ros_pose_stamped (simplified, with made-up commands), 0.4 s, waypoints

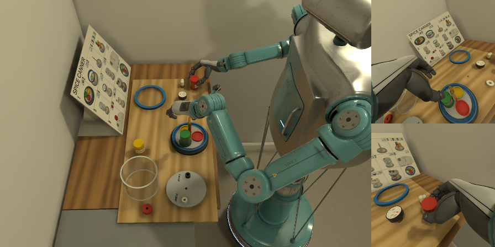R 408 -384 58, 62 34 -71, 49 -87 0, 39, tips 15 19 124, 24 73 125, 6 73 125. L 467 -53 200, -7 -32 -95, -96 27 -2, 52, tips 15 -13 125, 21 -80 125, 4 -80 125. Base. Camera 478 749 1180, -1 -62 -79, -100 3 -1
right_pose: {position: {x: 0.4084, y: -0.3840, z: 0.0577}, orientation: {x: -0.894, y: -0.233, z: -0.370, w: 0.096}}
right_gripper: {position: 0.0394}
right_thumb: {thumb_x: 0.0149, thumb_y: 0.0191, thumb_z: 0.1243}
right_index: {index_x: 0.0240, index_y: 0.0735, index_z: 0.1254}
right_middle: {middle_x: 0.0062, middle_y: 0.0734, middle_z: 0.1255}
left_pose: {position: {x: 0.4667, y: -0.0528, z: 0.1996}, orientation: {x: 0.594, y: -0.787, z: 0.108, w: 0.124}}
left_gripper: {position: 0.0520}
left_thumb: {thumb_x: 0.0153, thumb_y: -0.0131, thumb_z: 0.1245}
left_index: {index_x: 0.0214, index_y: -0.0798, index_z: 0.1254}
left_middle: {middle_x: 0.0039, middle_y: -0.0805, middle_z: 0.1254}
base: {forward: 0.0000, left: 0.0000, turn_left: 0.000}

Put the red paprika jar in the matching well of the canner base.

right_pose: {position: {x: 0.4084, y: -0.3838, z: 0.0577}, orientation: {x: -0.894, y: -0.233, z: -0.370, w: 0.096}}
right_gripper: {position: 0.0223}
right_thumb: {thumb_x: 0.0158, thumb_y: 0.0309, thumb_z: 0.1224}
right_index: {index_x: 0.0230, index_y: 0.0674, index_z: 0.1246}
right_middle: {middle_x: 0.0063, middle_y: 0.0681, middle_z: 0.1237}
left_thumb: {thumb_x: 0.0153, thumb_y: -0.0133, thumb_z: 0.1245}
left_index: {index_x: 0.0213, index_y: -0.0805, index_z: 0.1253}
left_middle: {middle_x: 0.0039, middle_y: -0.0806, middle_z: 0.1254}
base: {forward: 0.0000, left: -0.0002, turn_left: 0.000}
